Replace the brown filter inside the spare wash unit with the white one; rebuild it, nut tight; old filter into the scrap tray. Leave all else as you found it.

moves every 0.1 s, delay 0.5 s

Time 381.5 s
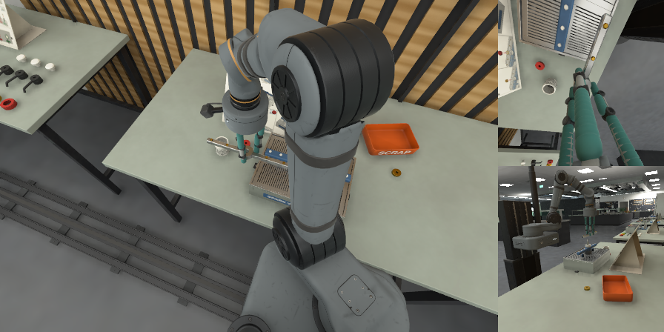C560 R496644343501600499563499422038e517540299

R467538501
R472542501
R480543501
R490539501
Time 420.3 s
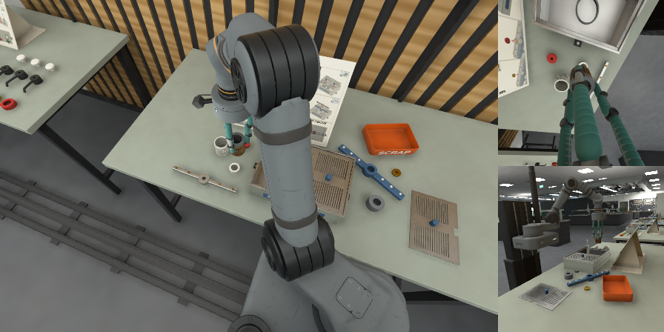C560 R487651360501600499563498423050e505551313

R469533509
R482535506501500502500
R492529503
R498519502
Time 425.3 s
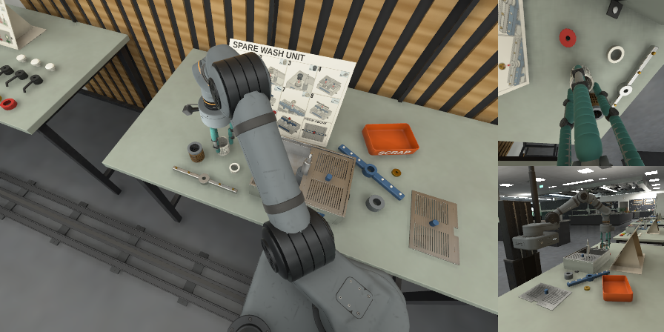C560 R477676375500600500563500422050e498570330

R529466486
R536471483
R540476481
R542480480
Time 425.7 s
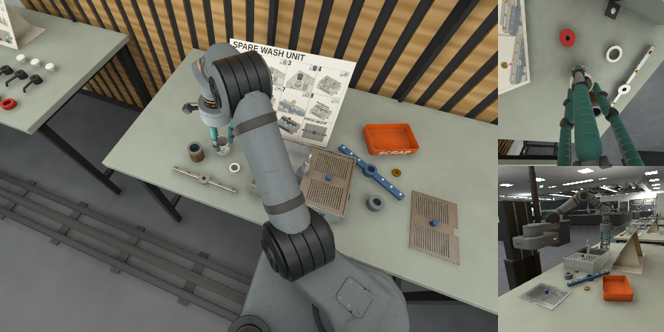C560 R478671375500600500563500423050e500566327

R543483479
R543486478
R544490478
R545494478
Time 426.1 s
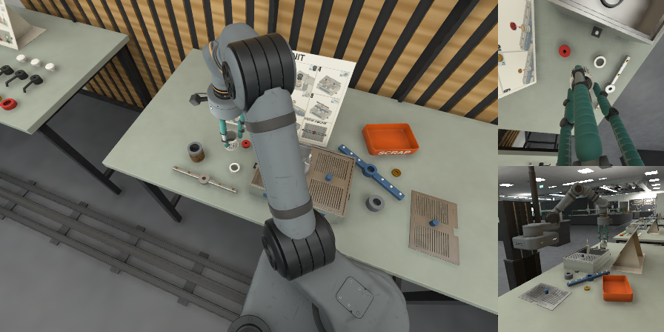C560 R491657369499600501563501422050e509552318

R544501479
R539510481
R529521486499500499500
R515532493
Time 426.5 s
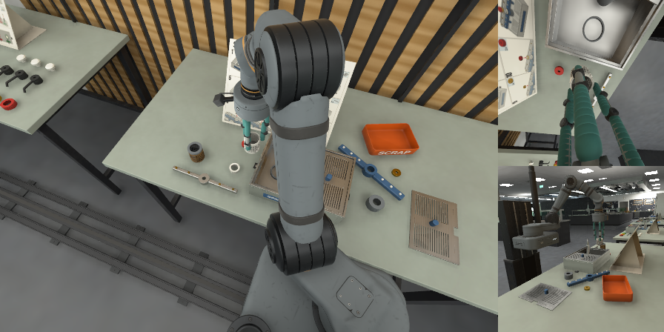C560 R511650358499600501563501423050e520544309

R504533498
R500528500
R500518500
hold
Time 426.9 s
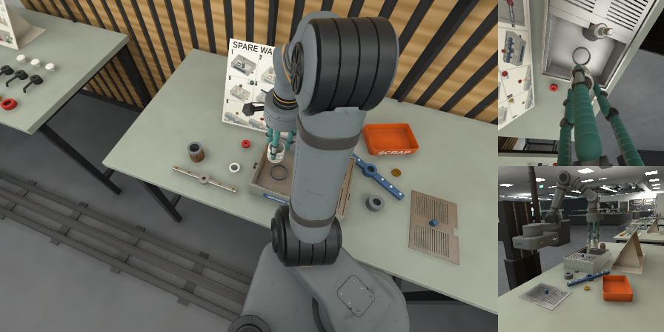C560 R526652351499600500563501422050e528541306

R500501500
hold
hold
R499507500
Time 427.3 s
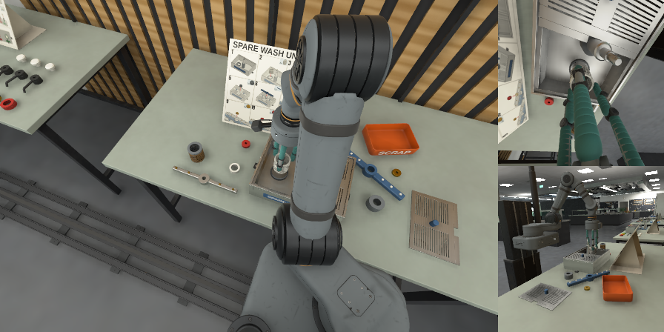C560 R529665350500600499563499423050e528545314

R499513499
R500512500
R500507500
R500505499
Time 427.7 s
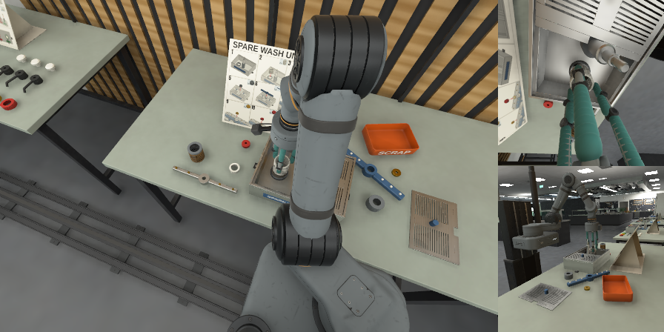C560 R529666350500600500563500422050e528545314

R500504500
hold
hold
R500500500
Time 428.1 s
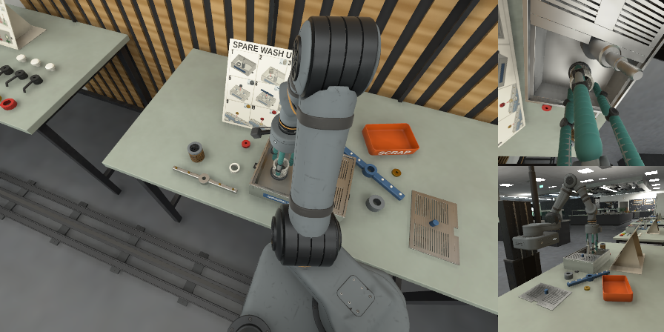C560 R529671350500600500563500422050e528548317

hold
R500501500
R500504500
R500507500
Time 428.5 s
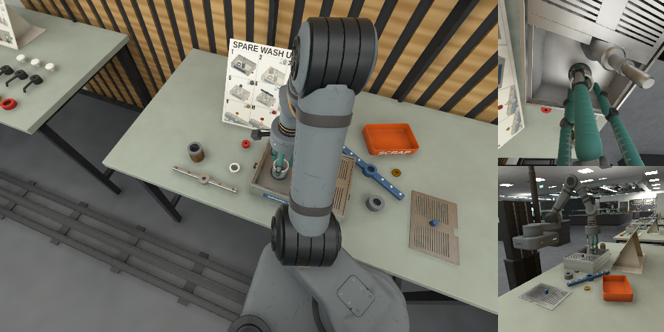C560 R529672350500600500563500422050e528548318

R500505500
hold
hold
R500502500500500500518
hold
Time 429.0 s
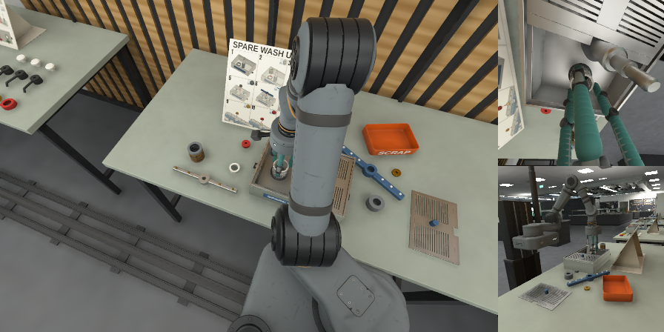C560 R529674350500600500563500422050e528549319

hold
hold
hold
hold
R500492500
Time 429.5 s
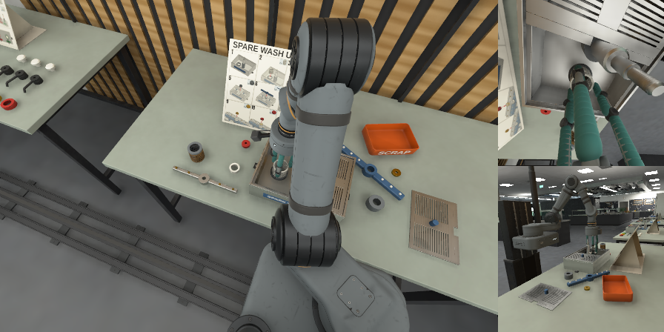C560 R529674350500600500563500422052e528549320

R500478500
R500465499
R500460499
R493461502e494489474
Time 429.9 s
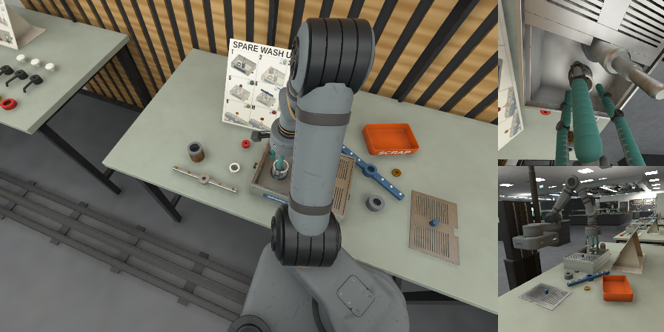C560 R529674350500600500563500422068e528549319

R480468505
R465477508
R455486511
R450494512
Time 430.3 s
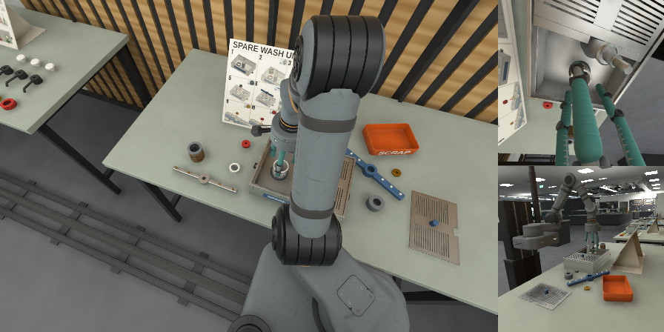C560 R529661350500600501563501422068e528543310

R447499513
R447502513
R448504513
R449506512
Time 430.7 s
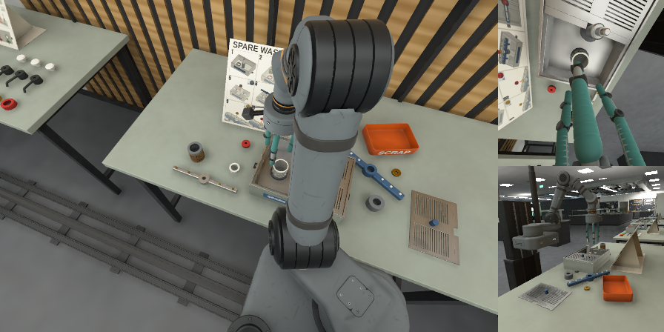C560 R518650352500600500563500422068e521542305

R449508512
R448511512
R449514513
R452518513
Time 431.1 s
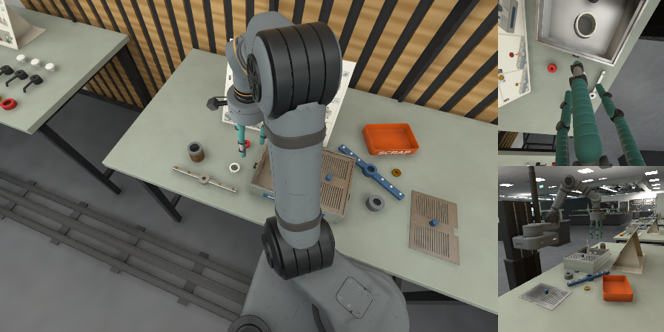C560 R496650358501600499563499422068e510547310

R455523512
R464525509
R478524506
R490517504
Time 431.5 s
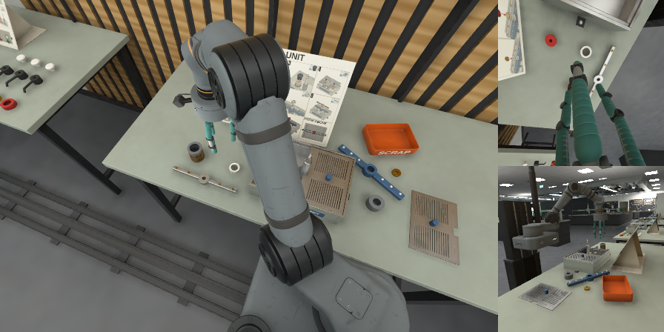C560 R473654363501600499563499422068e497557317

R497507503
hold
R500500501
hold
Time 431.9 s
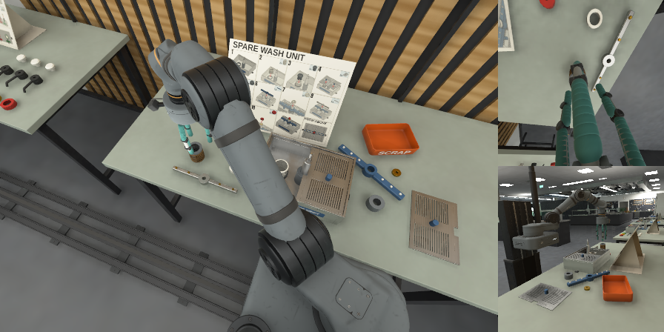C560 R456664367501600499563498423068e487569322

R501503500
R501508500
R500512501
R499512501
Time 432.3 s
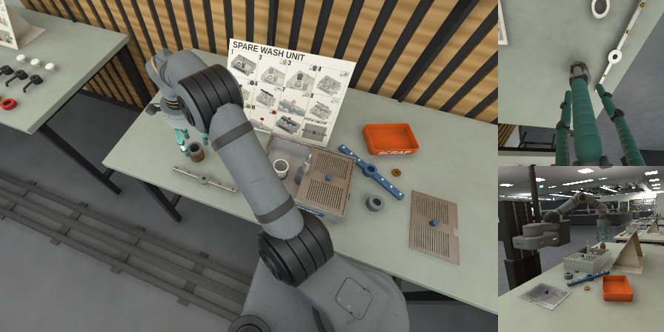C560 R455667368500600500563500423068e486571323

R500508501
R500503500
hold
hold
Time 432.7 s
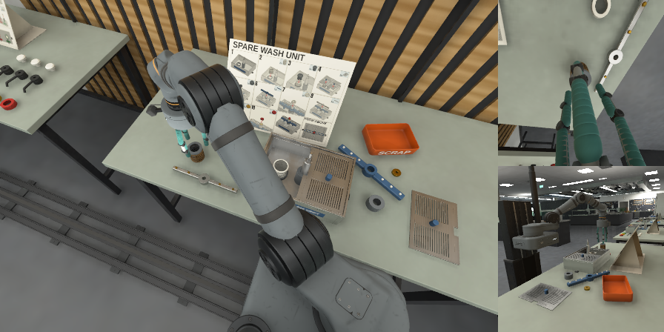C560 R455670368500600500563500423068e486572324

hold
R500500500500500500460
R500500500500500500460
R500500500500500500460
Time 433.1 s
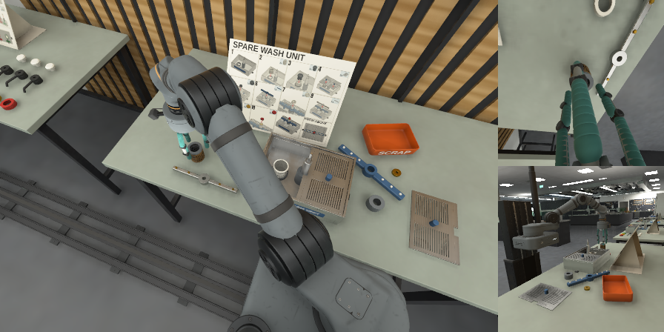C560 R455672368500600500563500423068e485573324

R500500500500500500460
R500500500500500500460
R500500500500500500490
R500500500500500500490
R500500500500500500490
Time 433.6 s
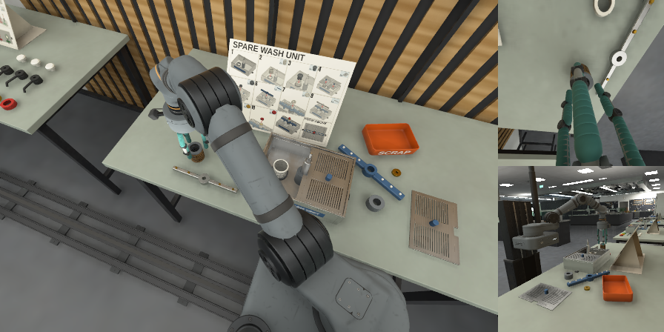C560 R455672368500600500563500423051e485573324

R500493500
R500480500
R500467500
R501459500
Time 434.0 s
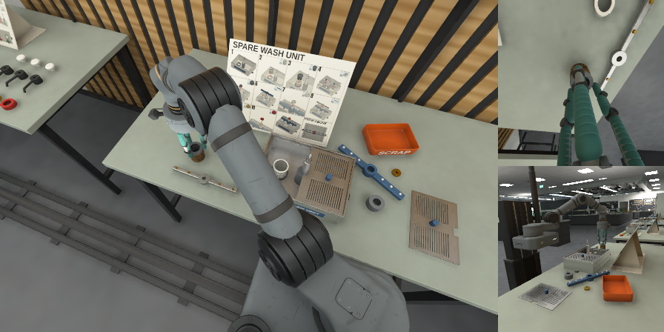C560 R455672368500600500563500423049e485573324

R508460498
R522465494
R536474490
R547482489
